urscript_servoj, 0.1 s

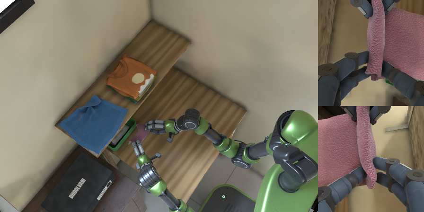R joints -11 10 120 18 -94 -11, 635 -27 1011, 83 53 -19, 22 0 98, 7, tips 0 -13 145, 12 10 148, -12 12 147. L joints -5 10 121 21 -95 -15, 636 66 1012, 83 -53 -18, -22 0 -98, 6, tips 0 16 145, 12 -7 148, -12 -6 147. Torso joints 550. Base. Camera 194 399 2493, 28 -34 -90, -81 -58 -4
servoj([-0.1938, 0.1828, 2.0914, 0.3071, -1.6375, -0.1923]) # right
rq_move(242) # right
set_thumb([0.000, -0.013, 0.145]) # right
set_index([0.012, 0.010, 0.148]) # right
set_middle([-0.012, 0.012, 0.147]) # right
servoj([-0.0951, 0.1702, 2.1089, 0.3658, -1.6661, -0.2597]) # left
rq_move(243) # left
set_thumb([0.000, 0.016, 0.145]) # left
set_index([0.012, -0.007, 0.148]) # left
set_middle([-0.012, -0.006, 0.147]) # left
set_torso([0.550])
set_base([0.000, 0.000, 0.0000])

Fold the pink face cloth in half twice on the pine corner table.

servoj([-0.2178, 0.1499, 2.1886, 0.3119, -1.7587, -0.1221]) # right
rq_move(255) # right
set_thumb([0.000, 0.002, 0.139]) # right
set_index([0.012, -0.004, 0.142]) # right
set_middle([-0.012, 0.000, 0.142]) # right
servoj([-0.0876, 0.1321, 2.2110, 0.3868, -1.7929, -0.2071]) # left
rq_move(255) # left
set_thumb([0.000, 0.003, 0.139]) # left
set_index([0.012, 0.005, 0.141]) # left
set_middle([-0.012, 0.006, 0.142]) # left
set_base([0.000, 0.000, -0.0002])
